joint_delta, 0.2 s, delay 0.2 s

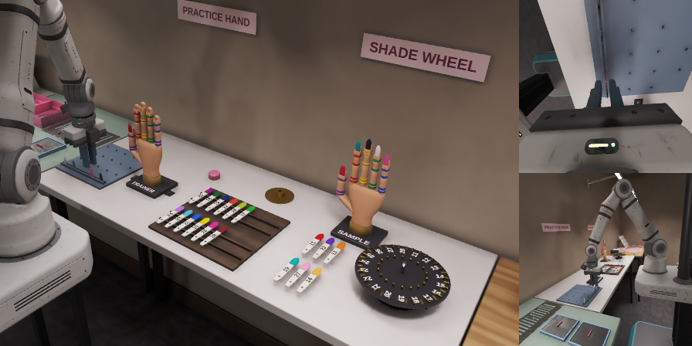R joints -33 28 125 0 27 123, 416 231 863, 0 0 -100, 100 1 0, 14. Torso joints 491. Base. Camera -358 -896 1558, 72 49 -49, 58 -82 4

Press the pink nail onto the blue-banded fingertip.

R500527502500471500500 B500500500
